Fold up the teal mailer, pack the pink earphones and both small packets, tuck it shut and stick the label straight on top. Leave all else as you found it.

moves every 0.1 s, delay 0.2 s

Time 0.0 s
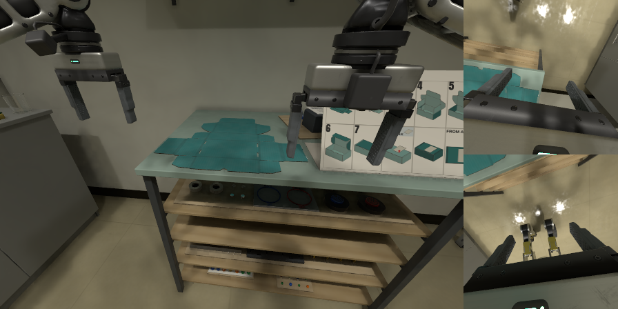C530 R540536310500600500598500482110e597514279 L433533346500600500402500518110e400510291 E510530

hold
R500498500 L500498500
R500492500e500492500 L500492500e500492500
R500485500e500484500 L500485500e500484500
R500479500e500480500 L500479500e500480500
R500475500e499478500 L500475500e502478501
R500477500e499478500 L500477500e501478500
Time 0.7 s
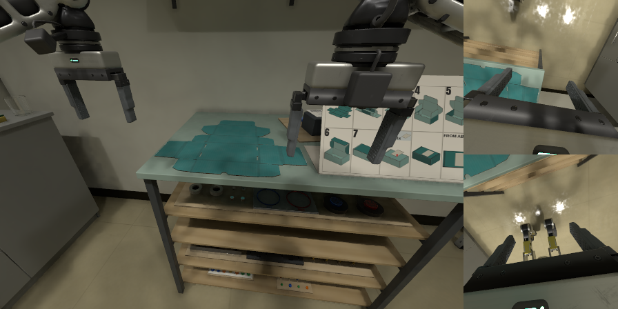C530 R540536310500600500598500482110e597514279 L432533346500600500402500518110e400511291 E510530

R500479500e500479500 L500479500e500479500
R500479500e500479500 L500479500e500479500
R500480500e500480500 L500480500e500480500
R500480500e500480500 L500480500e500480500
R500480500e500480500 L500480500e500480500
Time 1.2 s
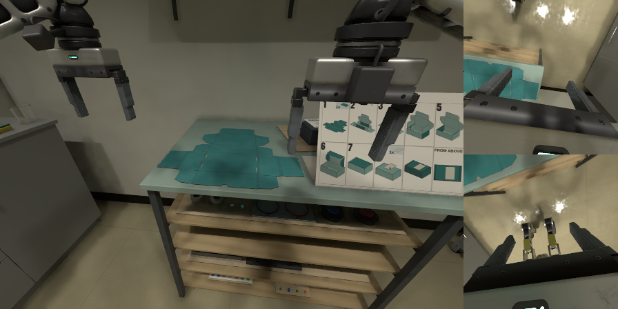C530 R540535310500600500598500482110e596514279 L433532346500600500402500518110e400511291 E510530

R500481500e500480500 L500481500e500481500
R500483500e501482500 L500483500e499482500
R500487500e502484500 L500487500e497483499
R500493500 L500493500
hold
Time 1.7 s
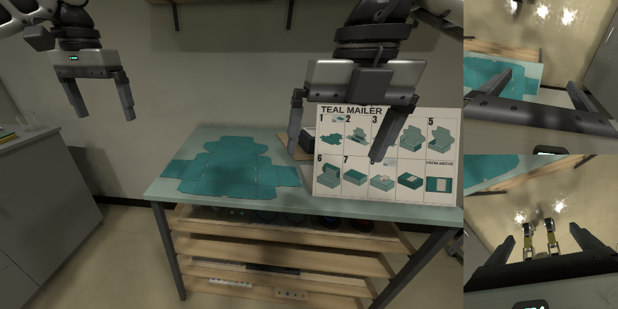C530 R540535310500600500598500482110e596514279 L433532346500600500402500518110e400511291 E510530

hold
hold
hold
R500500500 E499501
E490514
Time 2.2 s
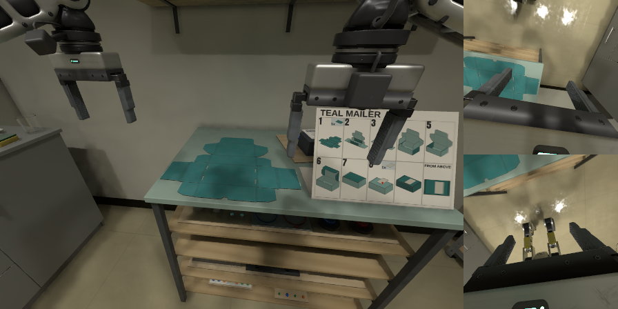C530 R540536310500600500598500482110e597514279 L433533346500600500402500518110e400510291 E510530

E473541
E454570
E443585
E447578
E465552
hold
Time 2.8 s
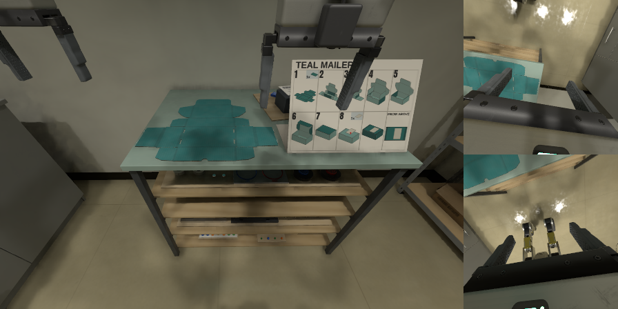C544 R526531317500600500600500498110e587508296 L414528336500600500400500502110e391505275 E501544

hold
hold
hold
hold
hold
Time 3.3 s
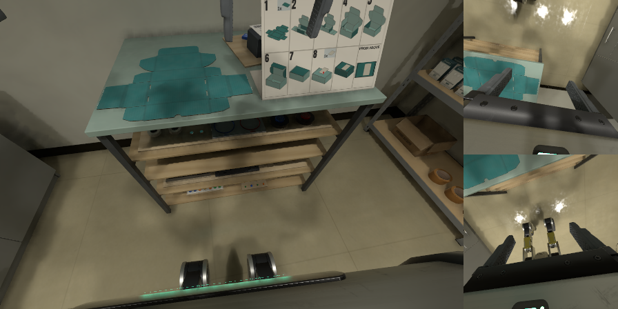C554 R516528322500600500599500511110e579505308 L402524326500600500401500490110e386501264 E494554

hold
B500500505
B500500513
B500500522
R499500500 B500500530
L499500499 B500500538
B500500546
B500500553
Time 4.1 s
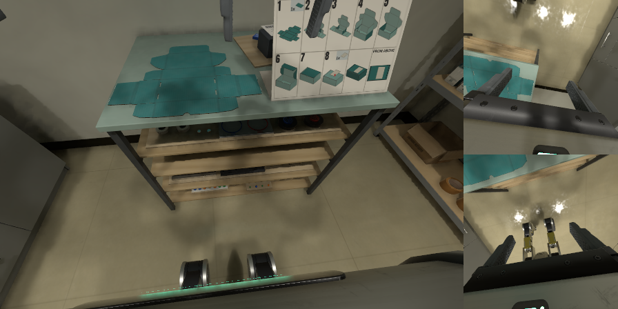C554 R515528322500600500599500511110e578505308 L402524326500600500401500489110e386501264 E494554

B500500560
R499500500 B500500565
L499500499 B500500570
B500500574
B500500577
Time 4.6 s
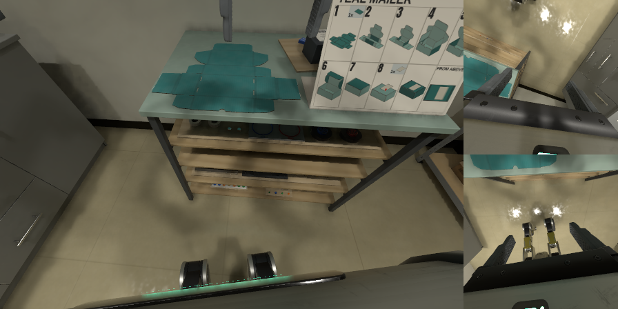C554 R515528322500600500599500511110e578505308 L402524326500600500401500489110e386501263 E494554

B500500579
B500500580
B500500579
B500500578
B500500576
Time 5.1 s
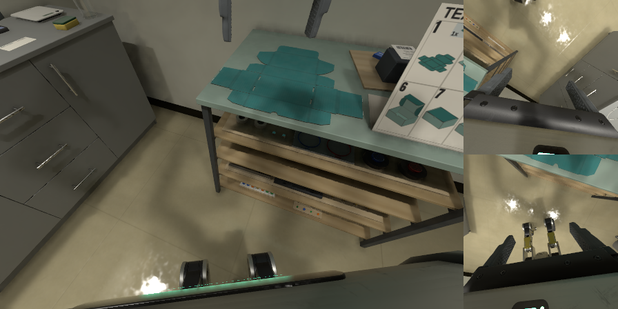C554 R515528322500600500599500511110e578505308 L402524326500600500401500490110e386502263 E494554

B500500573
B500500569
B500500565
B500500559
B500500552
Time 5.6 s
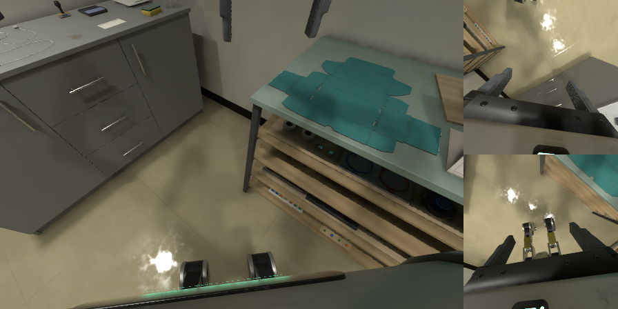C554 R515528322500600500599500511110e578505308 L402524326500600500401500490110e386502263 E494554

L501500501 B500500545
R501500500 B500500537
B500500529
B500500520
R501500500 L501500500 B500500512
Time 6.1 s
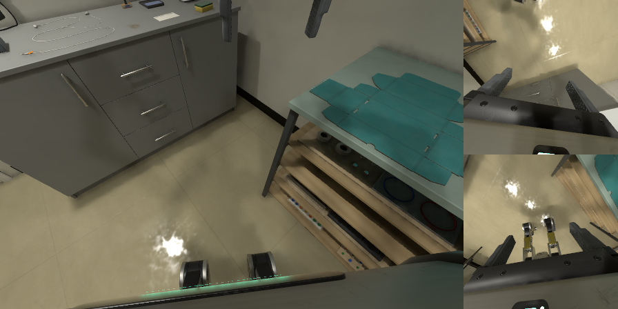C554 R515528322500600500599500511110e578505308 L402524326500600500401500490110e386501264 E494554

L501500501 B501500504
L501500501 B507500500
B515500499
B524500500
B533500501
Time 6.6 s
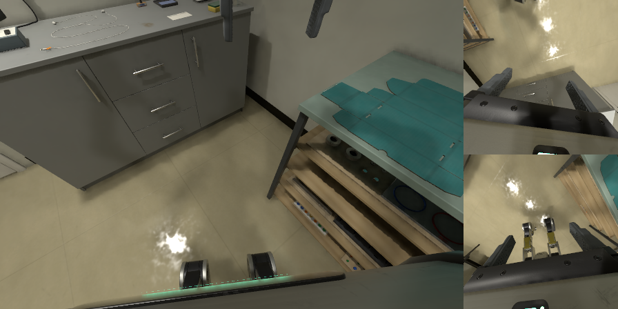C554 R515527322500600500599500511110e578505308 L402524327500600500401500489110e386501264 E494554

B541500501
B548500501
B553500501
B558500501
B563500501
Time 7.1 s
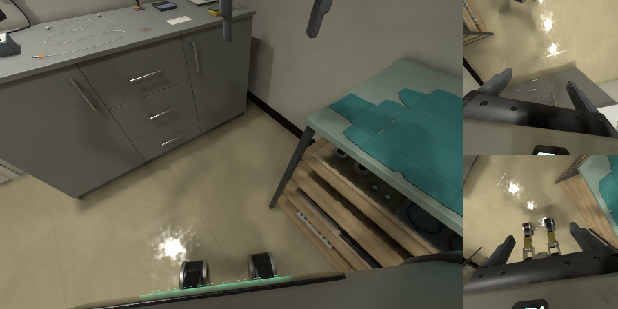C554 R515528322500600500599500511110e578505308 L402524326500600500401500489110e386501264 E494554

B566500501
B567500501
B567500501
B567500501
B566500501
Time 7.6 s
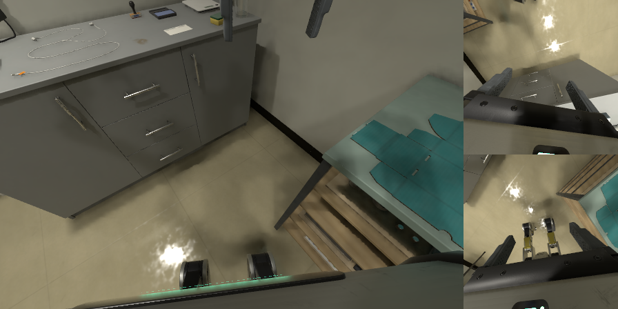C554 R515528322500600500599500511110e578505308 L402524326500600500401500490110e386501264 E494554

B563500501
B558500501
B553500501
B547500501
B540501501
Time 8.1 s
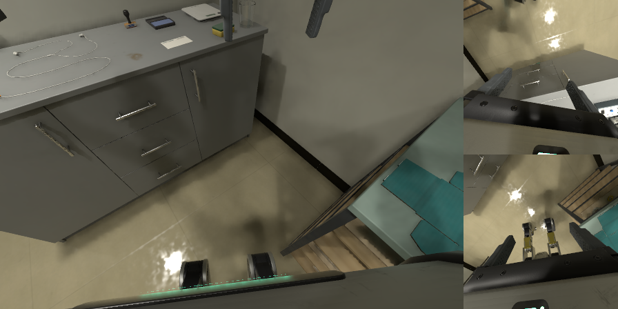C555 R515528322500600500599500511110e578505307 L402525326500600500401500490110e386501264 E494554

B533501501
B525500500
B516499500
B507500500
B501500497
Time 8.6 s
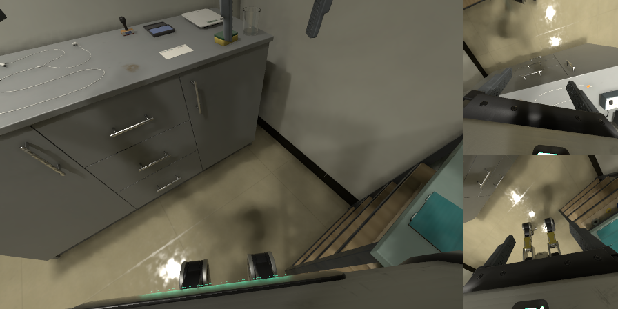C555 R516528322500600500599500511110e579505307 L402525326500600500401500490110e386501264 E494554

B499500491
B499500484
B500500477
R501500500 B501500470
L501500501 B501500463
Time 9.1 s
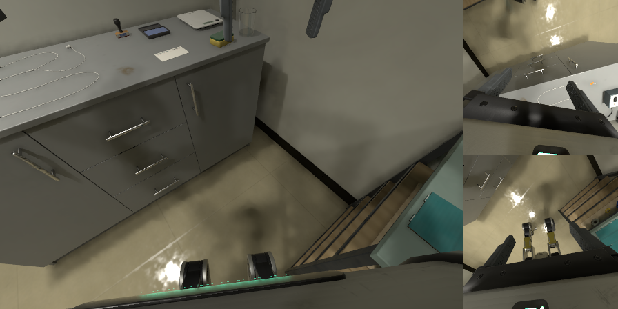C554 R515528322500600500599500511110e578505308 L402524326500600500401500490110e386501264 E494554

B500500457
B500500451
B500500445
B500500440
L501500500 B500500436
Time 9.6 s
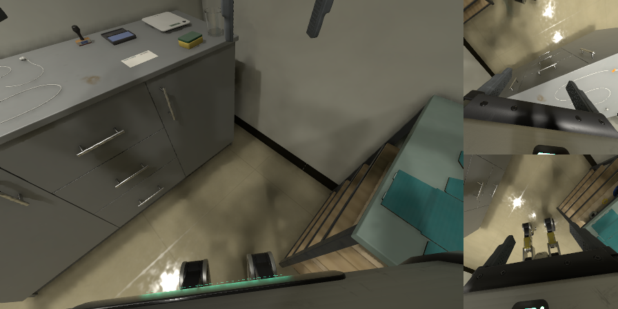C554 R516528322500600500599500511110e579505308 L402524327500600500401500490110e386501264 E494554

B500500431
B500500427
R501500500 B500500425
B500500422
L500500500 B500500420
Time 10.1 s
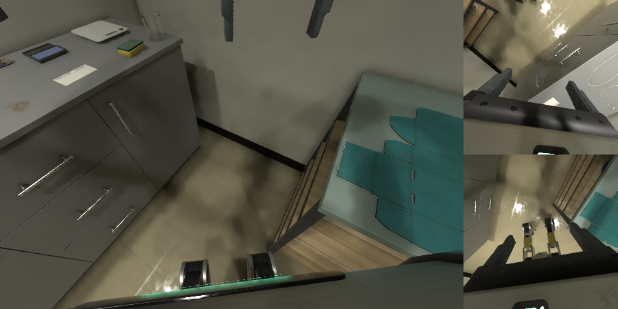C554 R516528322500600500599500511110e579505308 L403525327500600500401500490110e386501264 E494554

B500500419
B500500418
B500500418
B500500419
B500500420
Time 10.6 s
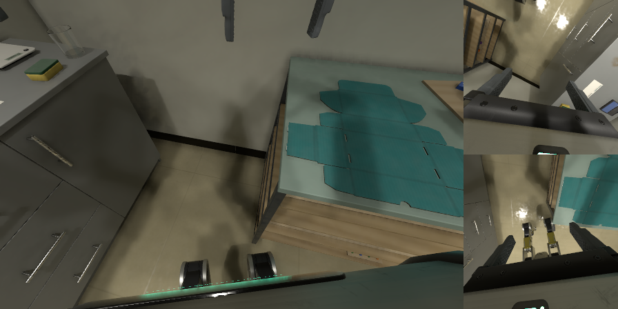C554 R516528322500600500599500511110e579505308 L403525327500600500401500490110e386501264 E494554

B500500422
B500500424
B500500428
B500500432
B500500436
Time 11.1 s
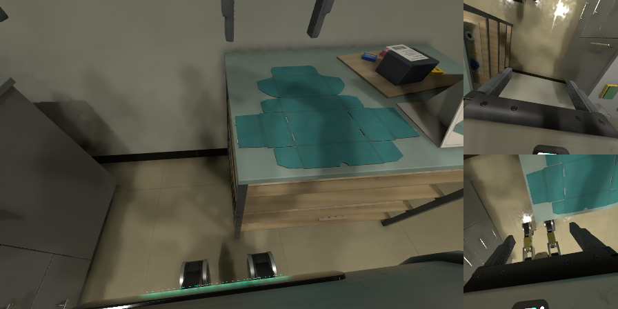C554 R516528322500600500599500511110e579505308 L403525327500600500401500489110e386501264 E494554

B500500440
B500500445
B500500451
R499500500 B500500457
L499500500 B500500464
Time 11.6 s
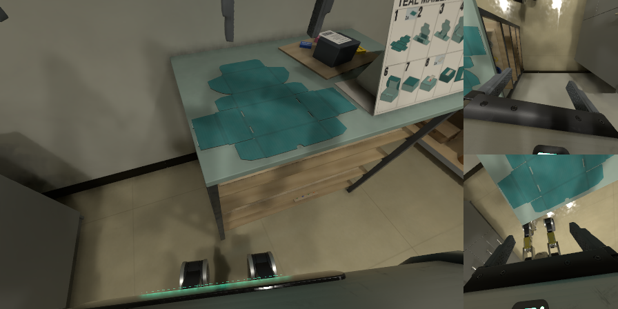C554 R516528322500600500599500511110e579505308 L403525327500600500401500489110e386501264 E494554

B500500471
L499500499 B500500477
B500500484
R499500500 L499500499 B500500491
hold
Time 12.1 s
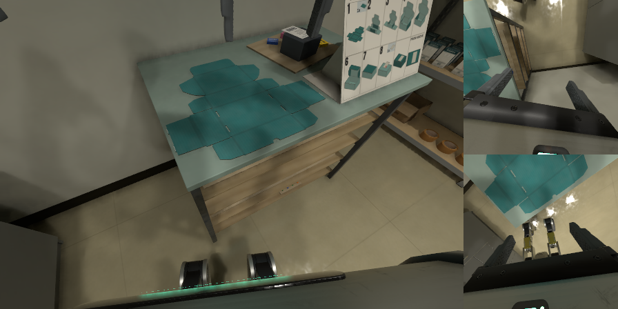C554 R516528322500600500599500511110e579505308 L402525327500600500401500489110e386501264 E494554

hold
hold
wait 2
R499500499
R497501498499501502500
R493503496497502504500
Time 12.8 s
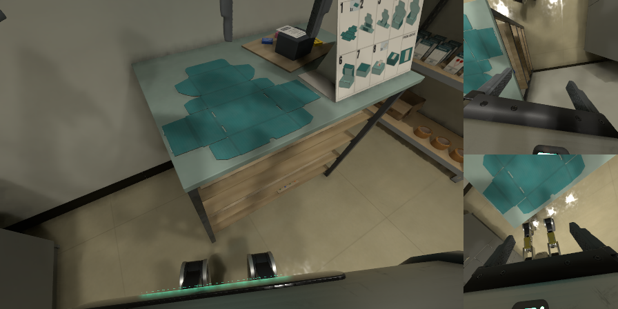C554 R515528322500600500599500511110e578505308 L402525326500600500401500490110e386501264 E494554

R489504494494503506500
R485503491492504509500e501504501
R481503488491506511500e503504500
R478502485488508512500e503507501
R475501482485509513500e503510502
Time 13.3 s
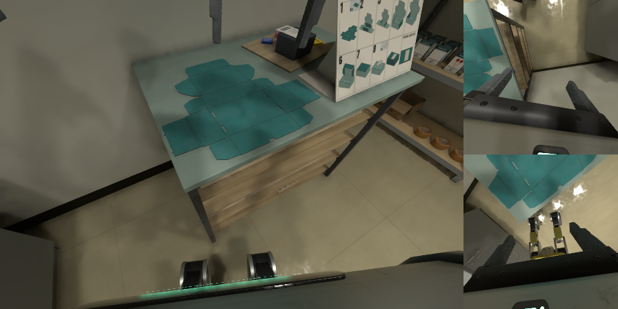C554 R511529319490599492599510506110e579507308 L402525326500600500401500489110e386501264 E494554

R473497480482510515500e503510502
R471492479479512516500e501513503
R469486479475514516500e501515503
R469481479471516515500e503515502
R470474482467518514500e505515501
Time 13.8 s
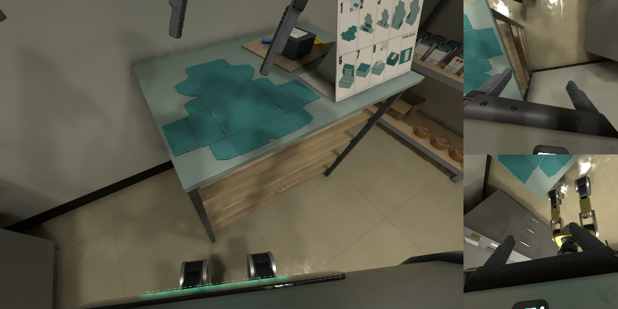C554 R496528309462587468592533480110e580512309 L402525326500600500401500490110e386502264 E494554

R472467486462518514500e505518501
R474461492458518513500e504519501
R477456501454519511500e505518500
R482453512449518510500e504521500
R487454525445517508500e505523500
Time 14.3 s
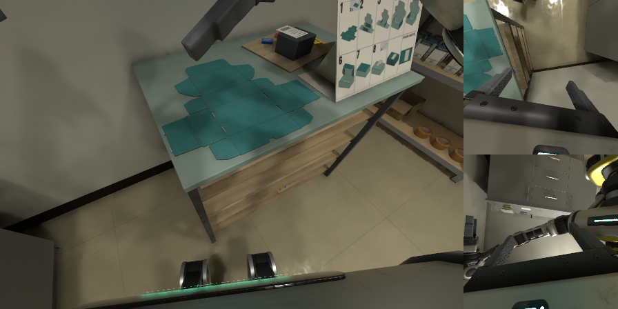C554 R480512300429540443568524431110e581521310 L402525326500600500401500490110e386502264 E494554

R492458538442515507500e506521498
R497465549439514506500
R502476560435512505500
R507490569433509505500
R510506574432508506500
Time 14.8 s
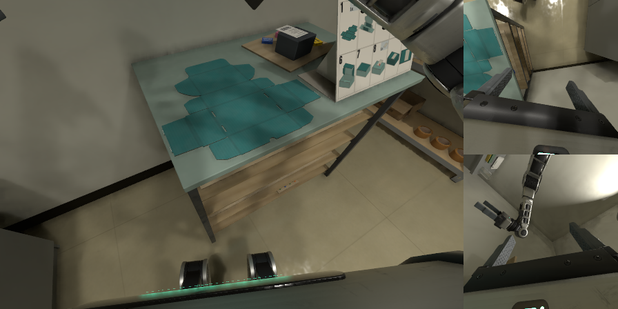C554 R474488316411474463545447428110e584531310 L402524326500600500401500489110e386501264 E494554

R513524575431507506500
R515542571430506506500
R515558563430506507500
R515573552431505507500
R516583538431505507500
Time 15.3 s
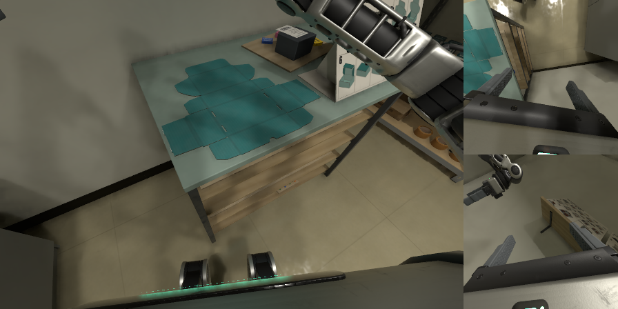C554 R480496356414459529548416526110e587543307 L402524326500600500401500490110e386501264 E494554

R518585524432507507500
R519580510434508508500
R521567501438509510500
R523548496444512511500e507502495
R523531494451513512500e507497497
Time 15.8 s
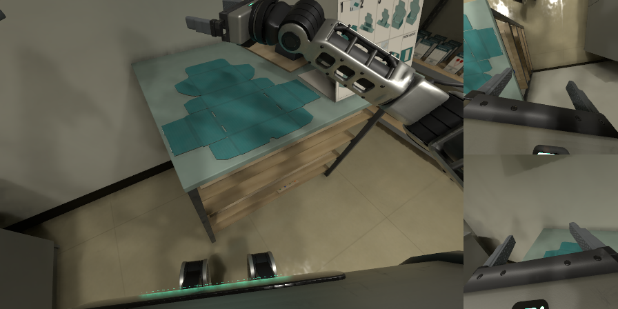C554 R489539373422513561562507578110e590553302 L402524326500600500401500490110e386501264 E494554

R521518493457514512500
R520511492461514511500
R519505491464513510500
R518502491467512509500
R516500490470512508500
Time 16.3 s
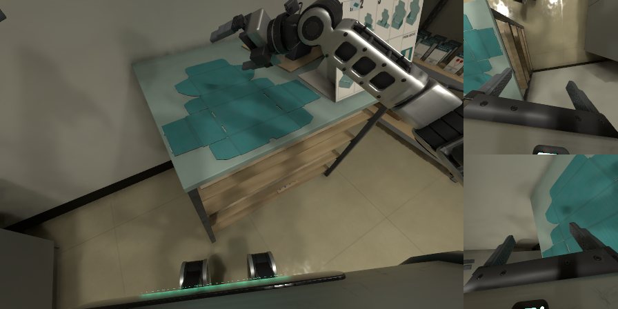C554 R501556370428549549564574521110e593553300 L402525326500600500401500490110e386501264 E494554

R514500489473511507500
R512499488476510506500
R511498489478509504500
R510497490480508504500
R509497490483507503500
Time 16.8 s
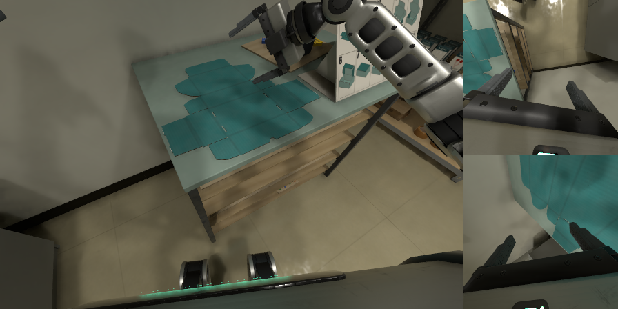C554 R510556364429561534550578463110e596551299 L402524326500600500401500489110e386501264 E494554

R508498491486505502500
R506498493489504502500
R504499495492503501500
R503499496494502501500
hold
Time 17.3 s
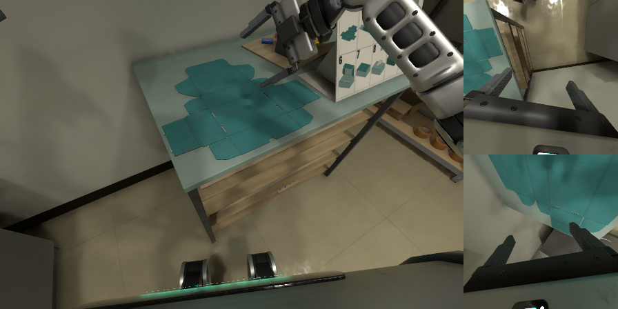C554 R514555359429566523540565435110e598549299 L402524326500600500401500489110e386501264 E494554

hold
hold
hold
L501502503501501501500
L502504507502502502500
L503506512504504504500
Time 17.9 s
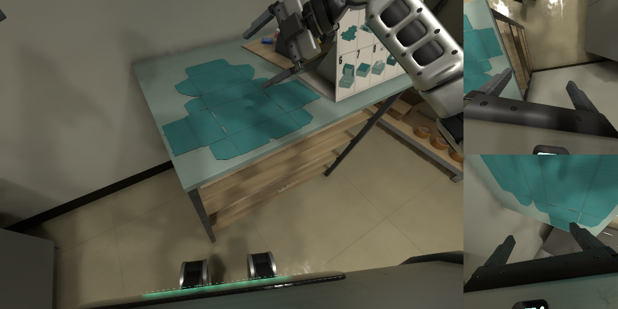C554 R515554358428567520538562431110e598549299 L402525327500600500401500490110e386501264 E494554

L505509517505505506500
L507511521507507507500
L509512526509509508500e503507509
L512513530511512509500e504510513
R500500500 L516514534512514510500e506510514
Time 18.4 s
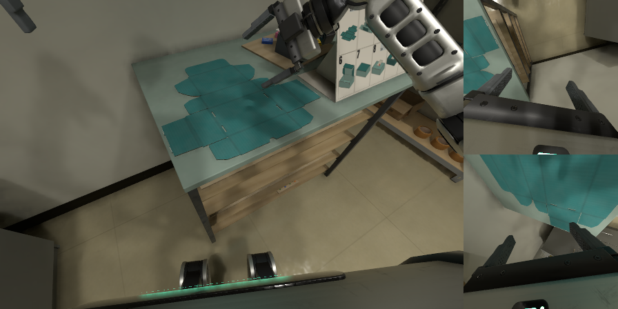C554 R515554358428567520538562431110e598549298 L405529335490599511400490499110e387502266 E494554

L521513537514516511500e507510514
L528513540516520512500e507512515
L535511541517523512500e508514516
L543510541518526512500e509516516
L553507539520529512500e510520517
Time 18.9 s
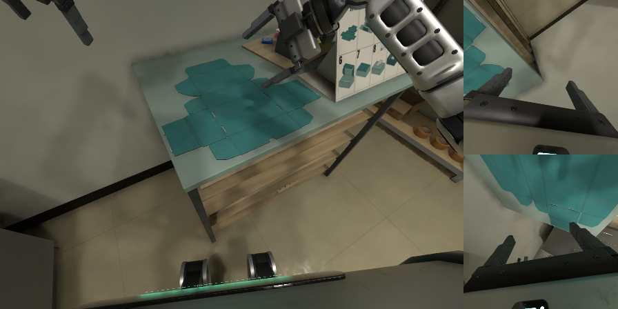C554 R515554358428567520538562431110e598549299 L417537356479589540409467525110e391508274 E494554

L564503534523531511500e510522516
L571500528525533509500e509525514
L568496523526530506500e509526512
L551492521526524501500e504525506
L533490518525519497500
